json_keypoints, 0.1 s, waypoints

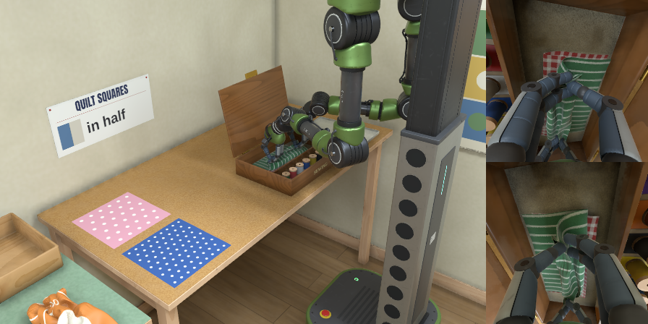R 466 -90 57, 16 0 -99, -99 0 -16, 0, tips 0 -8 144, 12 4 145, -12 6 145. L 472 82 58, 15 0 -99, 99 0 15, 0, tips 0 8 141, 12 -1 145, -12 5 142. Base. Camera -562 1432 965, 58 -66 -48, -76 -65 -4
{"right": {"points": [447.4, -90.6, 176.0, 476.2, -90.1, 59.1, 456.5, -90.2, 55.9], "thumb": [0.0, -7.7, 143.7], "index": [11.5, 3.6, 145.4], "middle": [-11.5, 6.0, 144.7]}, "left": {"points": [453.3, 82.5, 176.9, 481.6, 82.4, 59.8, 461.8, 82.5, 56.7], "thumb": [0.0, 8.2, 140.8], "index": [11.5, -0.5, 144.7], "middle": [-11.5, 5.5, 141.8]}, "base": [0.0, 0.0, 0.000]}

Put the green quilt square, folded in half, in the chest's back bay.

{"right": {"points": [458.6, -91.6, 160.4, 487.5, -91.6, 43.5, 467.7, -91.6, 40.3], "thumb": [0.0, 18.5, 127.2], "index": [11.5, -18.5, 133.1], "middle": [-11.5, -12.6, 134.8]}, "left": {"points": [463.9, 83.1, 160.8, 492.8, 83.9, 43.9, 473.0, 83.9, 40.8], "thumb": [0.0, -9.7, 130.5], "index": [11.5, 18.5, 133.4], "middle": [-11.5, 18.2, 134.3]}, "base": [-0.1, 0.2, 0.000]}
